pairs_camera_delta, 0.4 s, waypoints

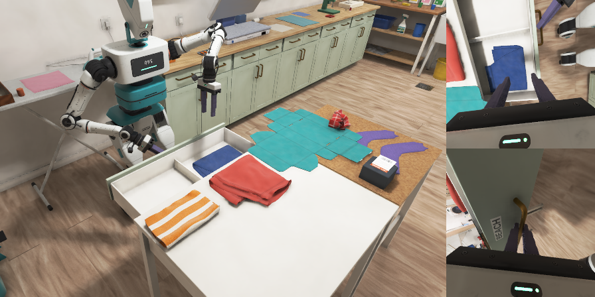R -305 49 1725, 81 52 26, -48 34 81, 12. L -77 -191 1630, -4 88 48, -70 -37 61, 59. Base. Camera 1099, 3 -81 -59

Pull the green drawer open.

R: position x=-9 y=-5 z=+7 rotation rx=+0.5 ry=+0.0 rz=-0.2 grip=-12 | L: position x=+0 y=+0 z=+0 rotation rx=+0.1 ry=+0.0 rz=+0.0 | base forward=+0 left=+0 turn_left=+0.0
